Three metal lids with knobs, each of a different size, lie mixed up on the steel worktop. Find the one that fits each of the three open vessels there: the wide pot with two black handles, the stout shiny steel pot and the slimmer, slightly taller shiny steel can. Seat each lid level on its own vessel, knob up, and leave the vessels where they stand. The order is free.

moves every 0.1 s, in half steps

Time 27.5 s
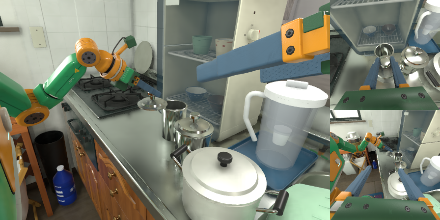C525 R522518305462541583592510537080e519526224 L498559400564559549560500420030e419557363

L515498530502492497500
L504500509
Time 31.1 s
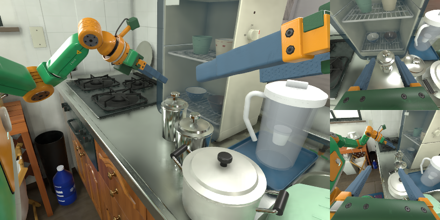C525 R521518305462541583592510537080e519526224 L498546400564557551562500422058e420545372

L460458470
L477478484
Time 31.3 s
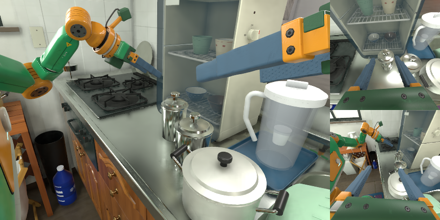C525 R521518305462541583592510537080e519526224 L494542398564557551562500422058e418543373

L491496495
hold
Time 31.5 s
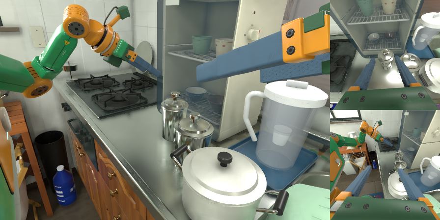C525 R522518305462541583592510537080e519526224 L494542397564558551562500422058e418543373

hold
hold
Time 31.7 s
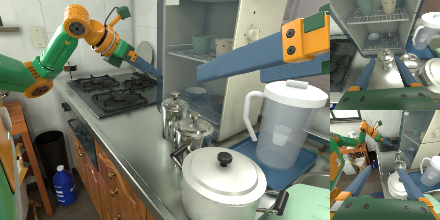C525 R522518305462541583592510537080e519526224 L494542398564558550562500422058e418543373

hold
hold
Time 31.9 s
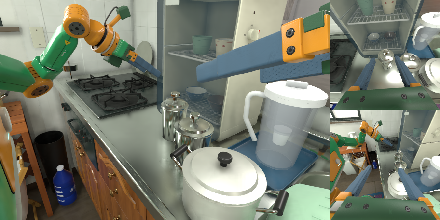C525 R522518305462541583592510537080e519526224 L494542398564558550562499422058e418543373

hold
hold
